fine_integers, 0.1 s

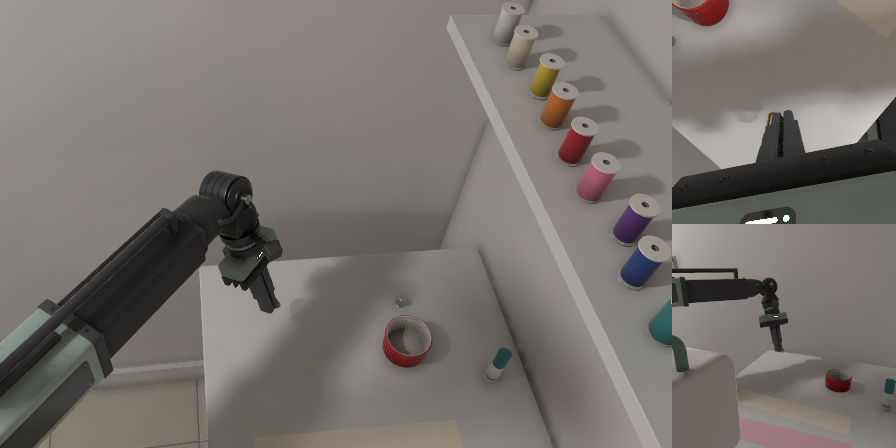R 84 716 78, 34 4 -94, 11 -99 0, 3. Camera 475 179 1100, -30 58 -76, 81 57 11
8415,71621,7830,-30702,-1649,-5411,293

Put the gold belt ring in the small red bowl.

13381,74063,7922,-30671,-1645,-5449,0
